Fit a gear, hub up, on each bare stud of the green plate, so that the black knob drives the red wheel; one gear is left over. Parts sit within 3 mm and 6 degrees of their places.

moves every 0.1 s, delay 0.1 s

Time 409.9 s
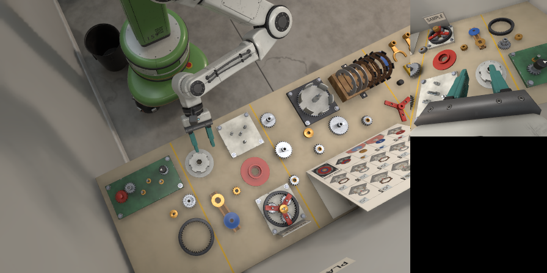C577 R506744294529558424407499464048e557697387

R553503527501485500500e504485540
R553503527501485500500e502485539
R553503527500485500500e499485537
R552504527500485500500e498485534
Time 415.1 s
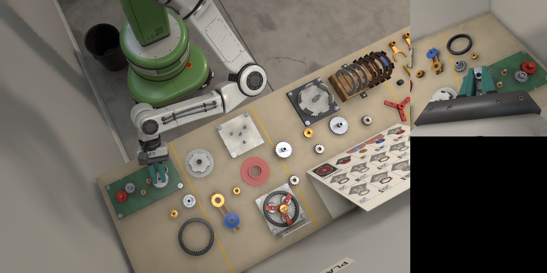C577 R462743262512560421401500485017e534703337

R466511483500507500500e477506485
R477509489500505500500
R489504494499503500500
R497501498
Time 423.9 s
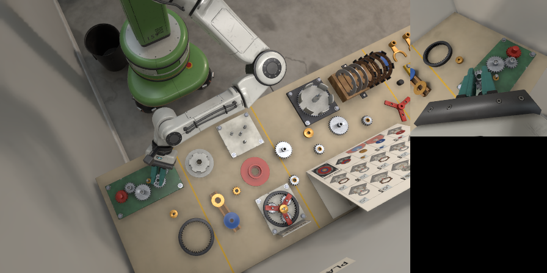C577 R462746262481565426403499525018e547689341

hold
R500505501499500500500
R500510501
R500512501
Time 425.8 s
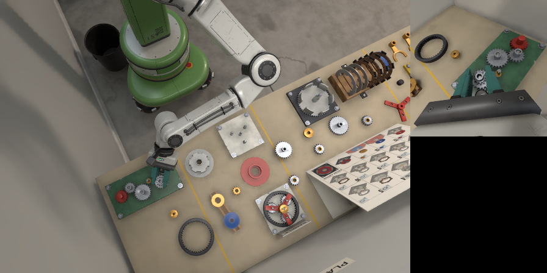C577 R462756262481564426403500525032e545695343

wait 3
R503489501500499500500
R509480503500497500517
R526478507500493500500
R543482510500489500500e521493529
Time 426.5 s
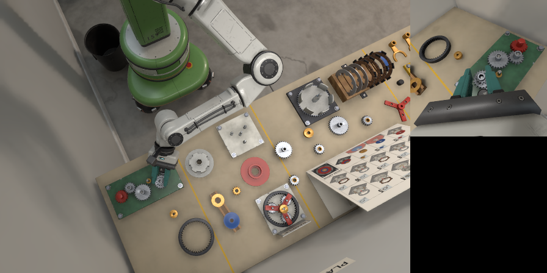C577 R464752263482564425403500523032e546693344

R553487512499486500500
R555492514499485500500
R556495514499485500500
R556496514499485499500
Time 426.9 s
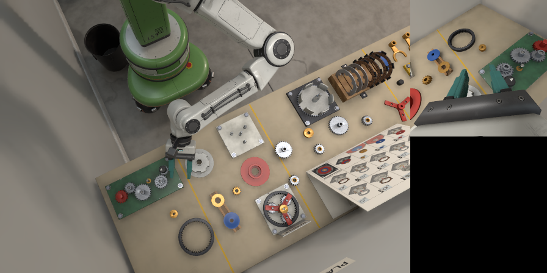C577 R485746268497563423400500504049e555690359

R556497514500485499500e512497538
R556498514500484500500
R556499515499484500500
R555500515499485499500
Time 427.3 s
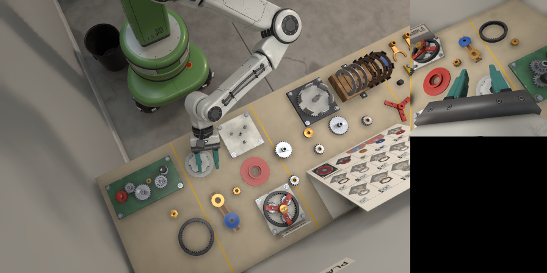C577 R509745275515563424402500481049e560688375

R556500515499485499500e504496533
R556500515499485500500e502498532
R556501515499484500500e501498528
R556502515500484500500e501497525
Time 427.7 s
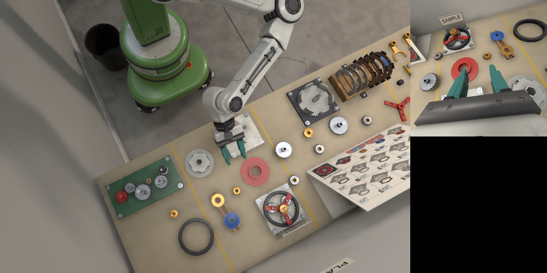C577 R533745282532562428409500460049e562686390

R555502516500485499500
R555503516499485499500
R554503516499485500500
R551504515499486500500
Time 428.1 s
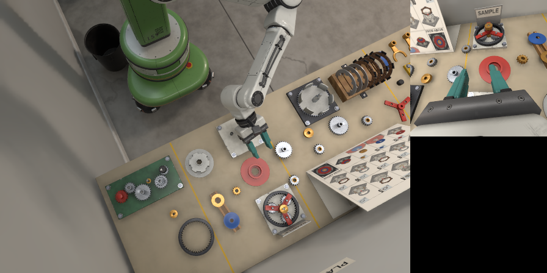C577 R557746290548561437420500440049e562685400

R541504512500489499500e497503510
R528504508500492500500e497505506
R513503505500496500500e499502503
R503501502
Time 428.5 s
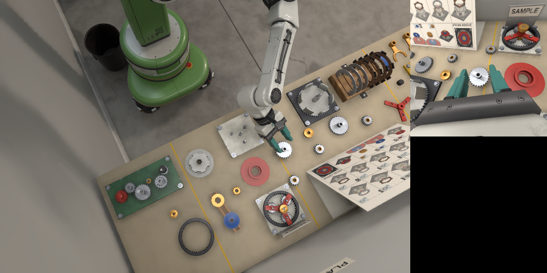C577 R575748295558560446432500427049e561685404

hold
hold
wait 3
R499499499
hold
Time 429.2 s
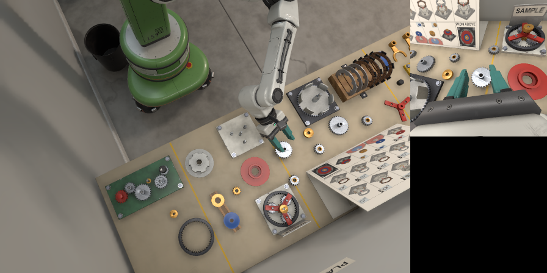C577 R576748296559560446432500426049e561685405

hold
hold
R503510497
R506519493
R506522492
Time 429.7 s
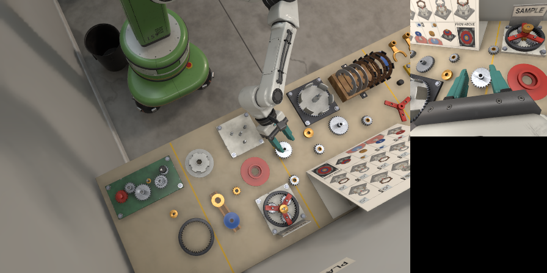C577 R576749295559560446432500426049e561686404

R505519495500499500460
R503514497500500500460
R501509499500500500460
R500504500
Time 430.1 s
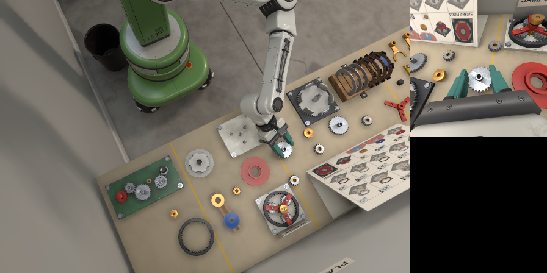C577 R579758292559560446433500426049e559691400

R500501500500500500460
R500500500
hold
hold
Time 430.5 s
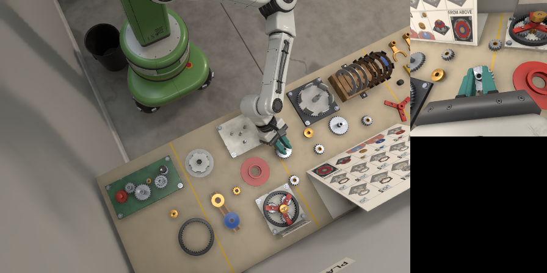C577 R579759292559560446433500426018e559691400

hold
hold
R497490499
R491480498500502500500
R479472495499505500500
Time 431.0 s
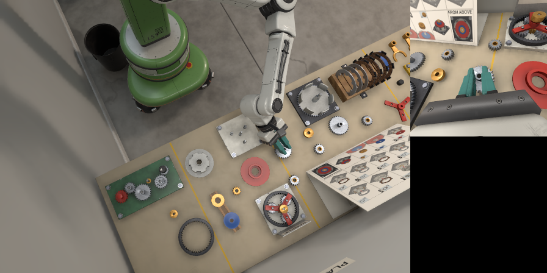C577 R578758292559561446433500426018e559691400

R465471492499508500500
R455475490500510499500e503494494
R450481489500511499500e502498491
R448485489500512500500e501500487
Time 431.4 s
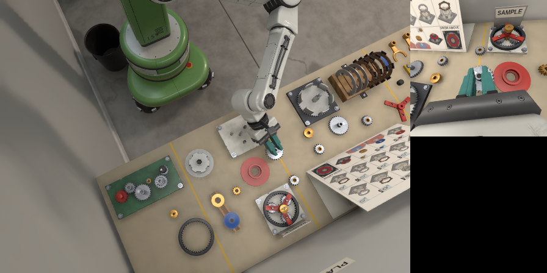C577 R565747289553560440425500434018e562686399

R447487489500512500500
R447488488500512500500
R447490488500512500500
R447492489500512500500e497506477
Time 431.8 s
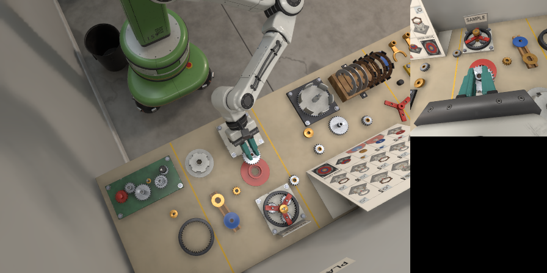C577 R542741283541560432414500448018e562686392

R446493489499512500500
R446494489499512500500
R446495489500513500500
R446495489500513500500e491508467
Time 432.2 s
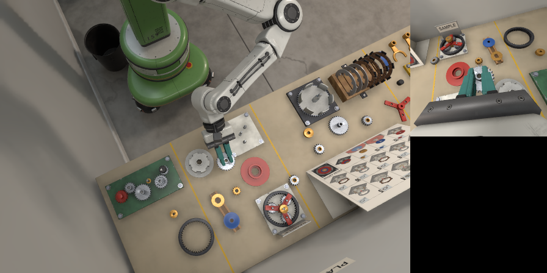C577 R519738278529560425407500465018e561688380

R445496489500512500500e488512467
R445498489500512500500
R446499490500513500500
R446499490499513500500
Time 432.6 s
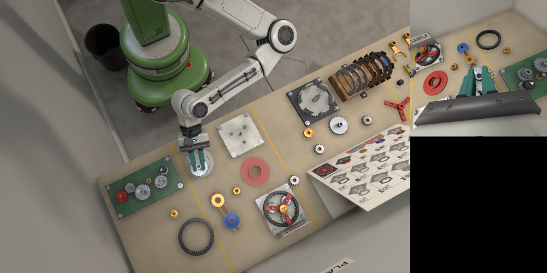C577 R495737272514561422402501483018e556692365

R446500490499512500500
R446503490500512500500e477510467
R447505490500512501500e476510469
R449508491500512501500e476509472
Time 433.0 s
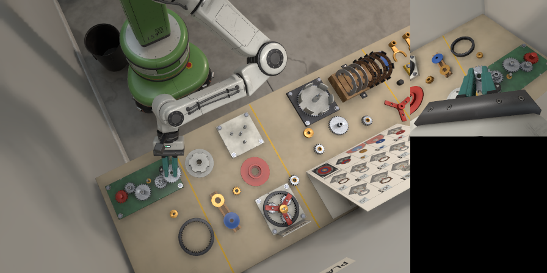C577 R472738267499560420400501501018e548695349

R453511492500511500500
R466514495500508500500
R480514497499505500500
R492509499
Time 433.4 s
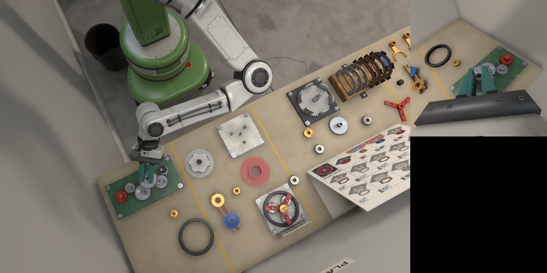C577 R452743263487561421401500516018e539699338

hold
hold
hold
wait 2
R501498501
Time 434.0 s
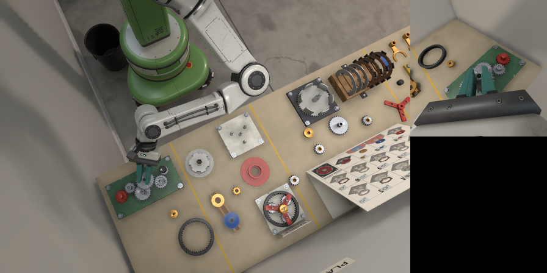C577 R450746263486560421402500518018e537700338

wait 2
R500499500
hold
R500500500
R500504500
R500509501
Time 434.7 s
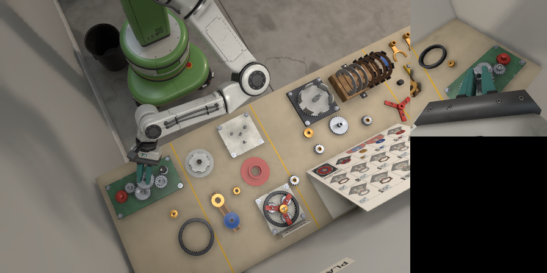C577 R451745263486560421402500518018e538700338

R500512501
R499512500
R500511500
R501512501501500500500
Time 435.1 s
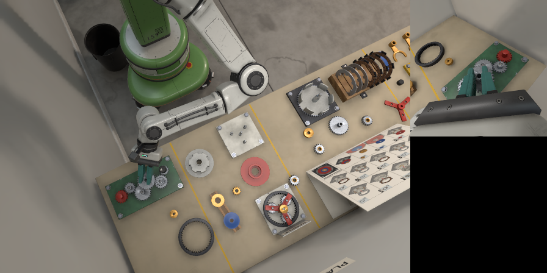C577 R450750263485560421402500518018e537702339

R500510500
R500508500
R500504500
hold
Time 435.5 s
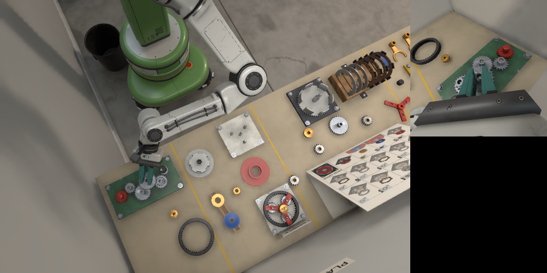C577 R451755263485561422402500518018e536704340

hold
R500500500500500500514
hold
hold
hold
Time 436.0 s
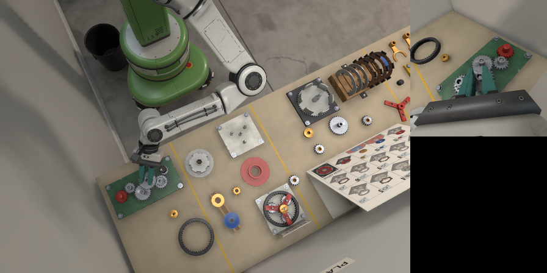C577 R451755263485561422402500518024e536704340

R500499500
hold
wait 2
R500498501
R500491501
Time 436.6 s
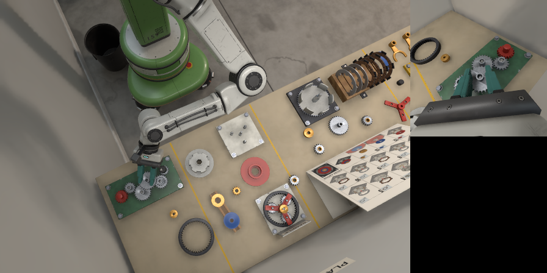C577 R451755263485561422402500518032e536704339

R501482503e503497501
R502474513e508495504
R505469523500499500528
R507469529
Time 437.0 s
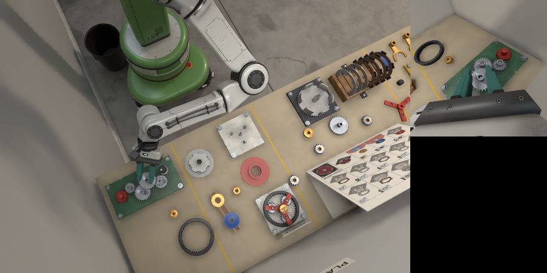C577 R451748266485561422402500518032e538702340

R506473531
R505480526
R503487518
R502494509
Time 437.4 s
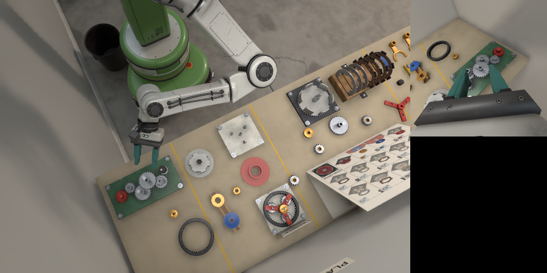C577 R453737278486560422402500518052e543699344

R501498503
hold
hold
hold
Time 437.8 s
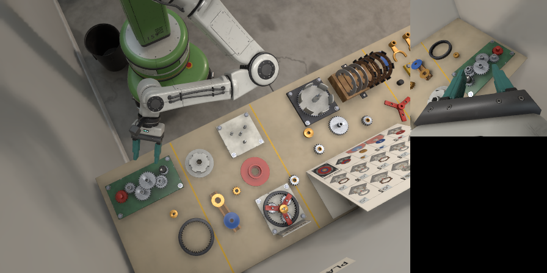C577 R454735280486561422402500518060e544698345

hold
hold
hold
hold
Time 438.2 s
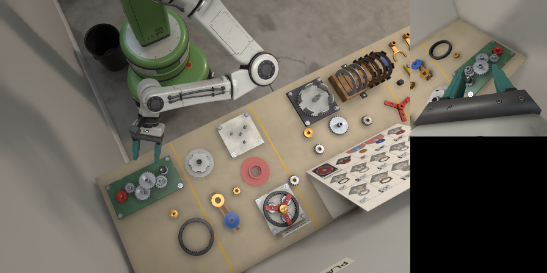C577 R454735280486561422402500518060e544698345

hold
hold
hold
hold
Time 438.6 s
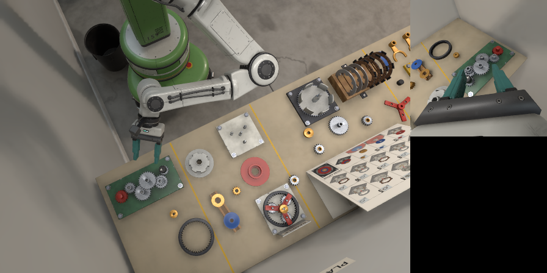C577 R454735280486561422402500518060e544698345

done
